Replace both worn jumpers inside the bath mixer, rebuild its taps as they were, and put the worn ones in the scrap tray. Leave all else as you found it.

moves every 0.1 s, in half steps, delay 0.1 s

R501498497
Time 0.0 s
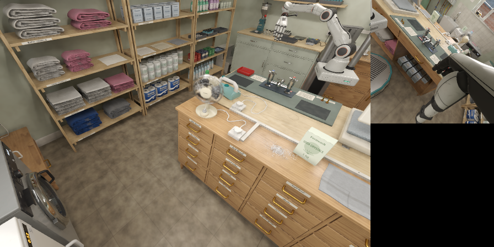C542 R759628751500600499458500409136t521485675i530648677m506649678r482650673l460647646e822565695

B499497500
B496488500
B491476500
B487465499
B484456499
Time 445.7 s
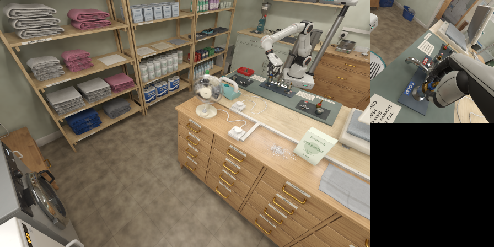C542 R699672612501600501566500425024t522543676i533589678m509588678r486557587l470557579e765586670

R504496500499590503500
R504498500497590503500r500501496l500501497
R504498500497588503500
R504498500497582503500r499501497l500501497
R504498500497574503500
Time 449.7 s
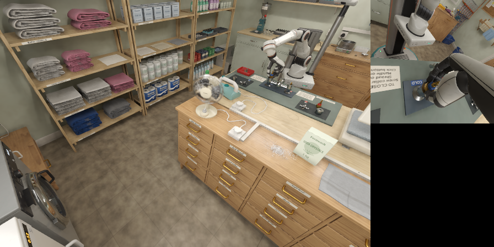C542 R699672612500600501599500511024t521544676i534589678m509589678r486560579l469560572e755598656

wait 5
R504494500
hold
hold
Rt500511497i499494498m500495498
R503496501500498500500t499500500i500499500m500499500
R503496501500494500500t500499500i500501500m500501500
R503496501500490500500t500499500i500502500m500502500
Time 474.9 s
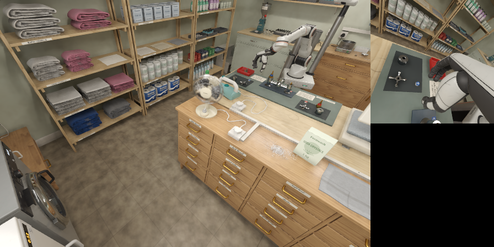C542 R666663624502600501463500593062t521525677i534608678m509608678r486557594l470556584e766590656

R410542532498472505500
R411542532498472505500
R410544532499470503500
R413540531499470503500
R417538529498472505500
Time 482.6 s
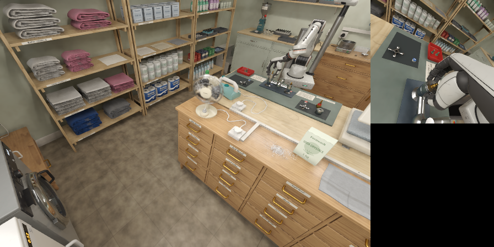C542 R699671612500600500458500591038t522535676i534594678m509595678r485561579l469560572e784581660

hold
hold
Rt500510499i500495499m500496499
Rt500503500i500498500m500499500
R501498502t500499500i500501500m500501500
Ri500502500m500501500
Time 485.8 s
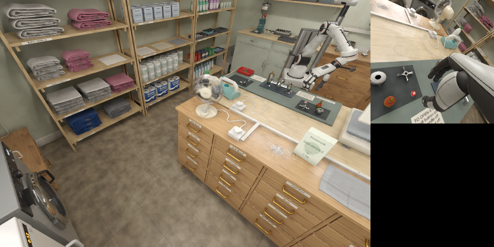C542 R755668544499600501400499500058t521527677i534606679m509606678r486557594l470555584e803582649

R555518434497464499500
R545514447497466497500
R530508462497472497500
R518504475496482500500
R509502490496492500500
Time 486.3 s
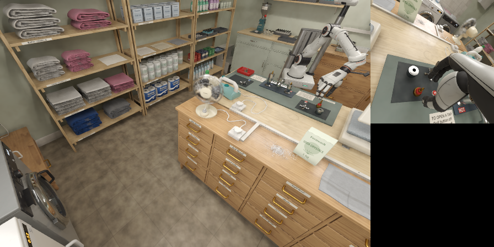C542 R769673528500600502405500469058t521527677i534606679m509606678r486557594l470555584e805585643

R502500499
hold
R497498503499500498500
R499498503
hold
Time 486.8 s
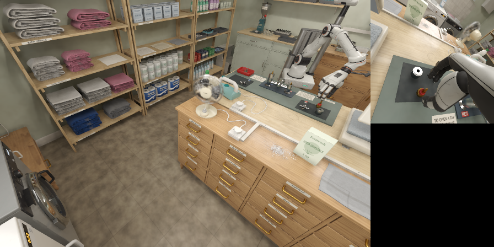C542 R770674526500600500406500465058t521527677i534606679m509606678r486557594l470555584e805585643

R499500503t500503500i500495500m500497500
R497510503t500506500i500493500m500495500
R498522505i500493500m500495500
R499538503t500505500i500493500m500495500
R499552503t500504500i500493500m500495500
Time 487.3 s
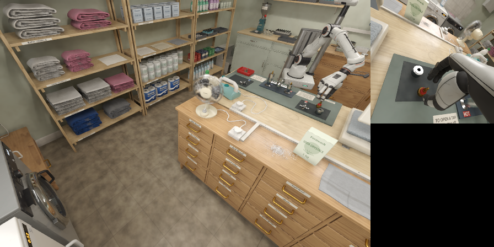C542 R770677526500600500406500465046t521532677i534599679m509601678r486557594l470555584e805585643

R499558503t500505500i500493500m500495500
R499552503t500505500i500493500m500495500
R500540504t500505500i500493500m500495500
R499528503t500505500i500493500m500495500
R499510503t500505500i500497499m500495500
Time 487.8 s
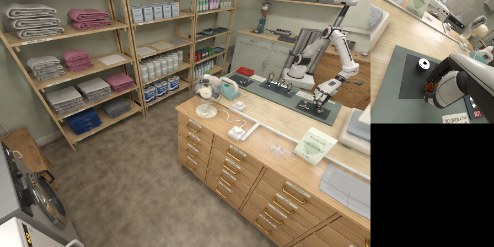C542 R770691526500600500406500465031t522539677i534588679m509593678r486557594l470555584e805588639

Rt500501500m500495500
Rm500498500
Rt500509497i499493498m500496498r500500498l500500499
Rt501517496i498490498m500494497r500500496l501500496
Rt501515496i498491498r500500496
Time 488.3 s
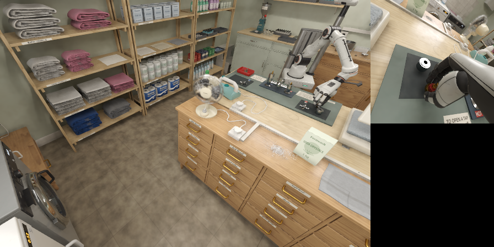C542 R770692526500600500406500465025t522541677i534585678m509590678r486557593l470555584e805588639

Rt501517496m500493497r500500496l501501496
Rr500500496l501501496
R499496503i499492497r500500496
R499486503500496500500t502517495i499491497r500501496l500501497
R498472505500490500500t502518495m499492497r500501496l500501497
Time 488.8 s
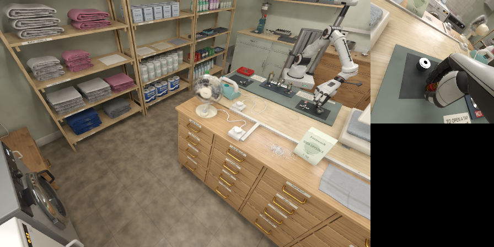C542 R770692526500600500406500465023t521542677i534584678m509590678r486557586l471556578e805588639

R488458518500484500500t502519494i498491497r499501496l500501497
R476448536500482500500m499491496r499501496l500501497
R462446554498480501500t502521494i497490497m500490496
R453448566498480501500t502522494i498489497m500489496r500502498l500501498
R446454576500480500500l500501499
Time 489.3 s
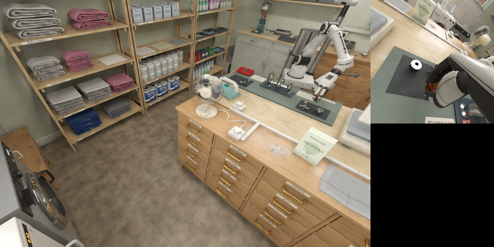C542 R764680535499600500414499450023t522543676i534584678m509590678r486558581l469558573e803581651

R445458576502480499500r500502499
R445460578502482499500
R444458581500482500500r499502499
R444460581500480500500
R443462579502480499500
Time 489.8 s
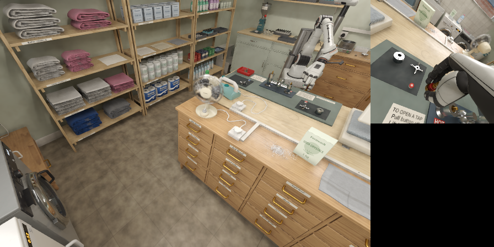C542 R749669556500600499425500434022t522543676i535583678m509590678r486561580l469559572e803574674

R443468579502480499500
R446476576501482502500
R452488569501480502500
R462500556503480501500
R471504540503486501500
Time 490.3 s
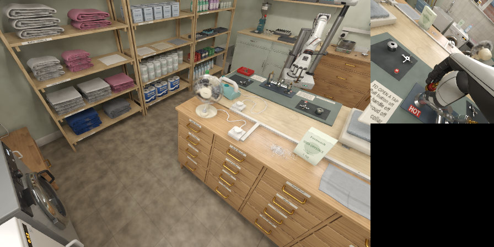C542 R735663576500600499439500421022t521543676i535583678m509590678r485561580l469559572e808573688

R481502527500492500500
R491500515500496500500
hold
hold
hold
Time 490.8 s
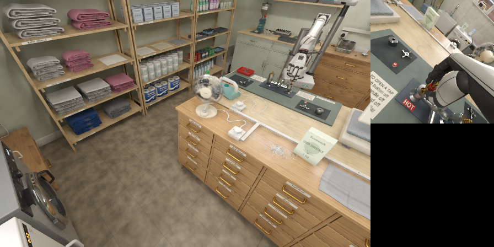C542 R731664581500600499443500418022t522543676i535583678m509590678r485561580l469559572e809573689

hold
hold
R502500499
R504500498
R506502498
R506502498
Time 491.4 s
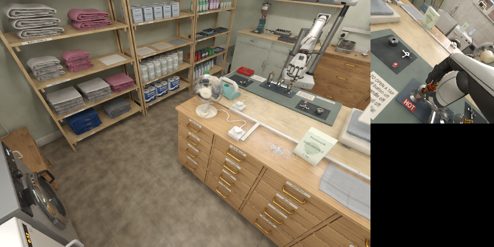C542 R732665580500600500443500418022t522543676i535583678m509590678r485561580l469559572e809573689

R502504499
R500506500500498500500
R500508500
R501508502500500500500
R501510502
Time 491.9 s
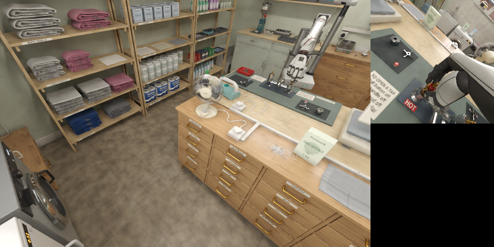C542 R732667580500600500444500417022t522543676i535583678m509590678r485561580l469559572e808573688

R501510502
R501510502
R501508502
R500508500
R500510500
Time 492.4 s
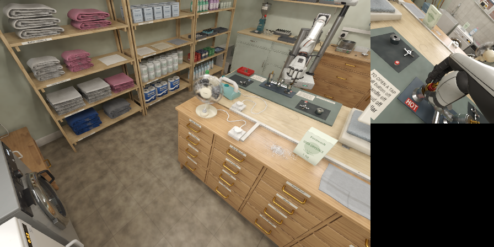C542 R732670580500600500444500417022t522543676i535583678m509590678r485561580l469559572e808573688

R501510502
R501508502
R501498502
hold
hold
hold
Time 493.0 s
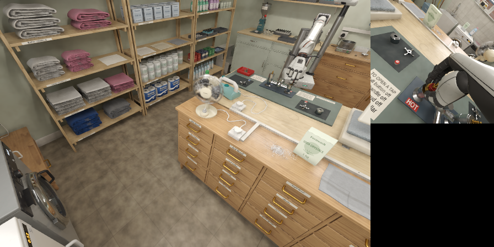C542 R732671580500600500444500417022t521543676i535582678m509590678r485561580l469559572e807573687

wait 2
R500498500500504500500
R498498501500510500500
R499498503500518500500
R499498503500524500500
R499500503502532499500t504521494m500488495
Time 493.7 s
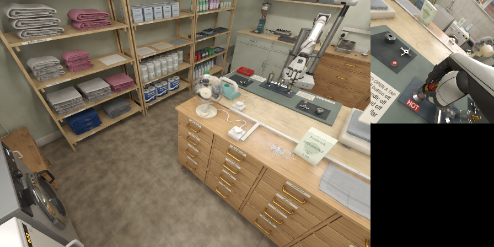C542 R732671580500600499436500423022t521543676i535582678m509590678r485561580l469559572e808573688

R499500503503538501500
R500500504503546501500
R500500504500552500500
R500500504500562500500
R498500505502574499500
